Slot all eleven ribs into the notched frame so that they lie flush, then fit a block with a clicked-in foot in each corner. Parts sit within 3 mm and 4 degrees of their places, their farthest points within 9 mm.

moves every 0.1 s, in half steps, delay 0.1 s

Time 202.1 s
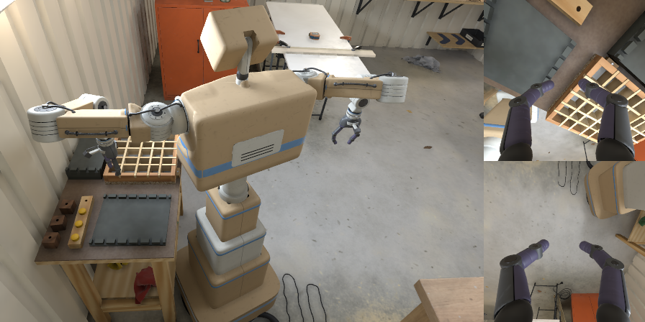C544 R633736537500600500400500491049t500467646i500533647e636638491 L389743475500600501428500570033t500529645i500480645e376651429

L470516421498434500500
L470516421498436500500
L468516421500432500500e539512428
L468514421500432502500e540498437
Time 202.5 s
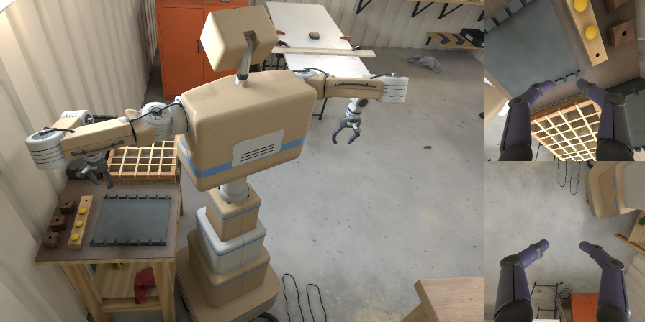C544 R633736536500600500400500491049t500467646i500533647e636638491 L382747459501600500404501528038t500528646i500473646e383658410

L468514421498434502500e539498447
L468516423500434500500
L468516423500432500500
L468516423498434502500
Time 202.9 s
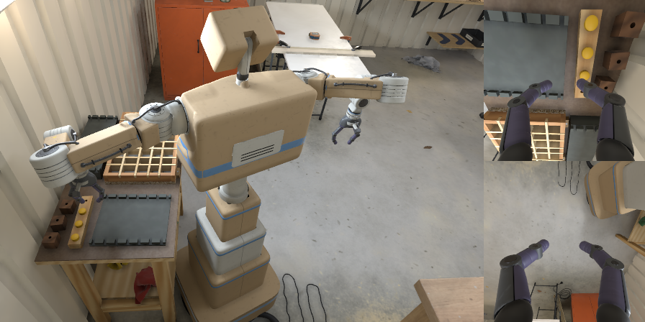C544 R633736536500600500400500491049t500467646i500533647e636638491 L375751442501600501403501478039t500528646i500472647e392658398

L470518423498434502500e532508470
L469526425500434500500e527514477
L473534432500440500500
L478546449500456502500
